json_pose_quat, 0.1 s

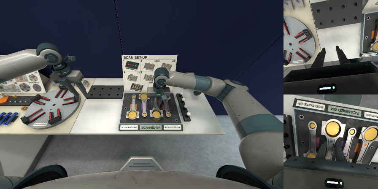R 500 -96 43, 0 0 -100, 0 100 0, 32. L 504 373 153, 0 0 -100, 0 -100 0, 46. Base. Head 0 50. Camera 133 1 603, 64 0 -77, 0 -100 0
{"right": {"position": [0.500, -0.096, 0.043], "rotation": [0.000, 0.000, -1.000, 0.002], "gripper": 0.032}, "left": {"position": [0.504, 0.373, 0.153], "rotation": [0.000, 1.000, 0.000, 0.000], "gripper": 0.046}, "base": [0.000, 0.000, 0.000], "head": [0.001, 0.871]}

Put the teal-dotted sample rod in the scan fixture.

{"right": {"position": [0.499, -0.096, 0.033], "rotation": [0.001, 0.000, -1.000, 0.002], "gripper": 0.022}, "left": {"rotation": [-0.001, 1.000, 0.000, 0.000]}, "head": [-0.001, 0.872]}
